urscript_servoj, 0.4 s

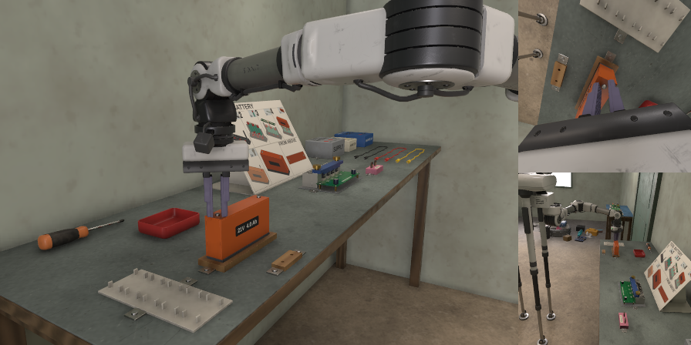R joints -70 98 96 91 82 83 -150, 745 231 105, 0 0 -100, 77 64 0, 14. Torso joints 639. Base. Camera 318 763 323, 52 -82 -22, -85 -53 -1
servoj([-1.2186, 1.7083, 1.6836, 1.5914, 1.4377, 1.4530, -2.6222])
rq_move(222)
set_torso([0.639])
set_base([0.000, 0.000, 0.0000])

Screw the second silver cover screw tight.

servoj([-1.2170, 1.7162, 1.6950, 1.5903, 1.4306, 1.4428, -2.8331])
rq_move(254)
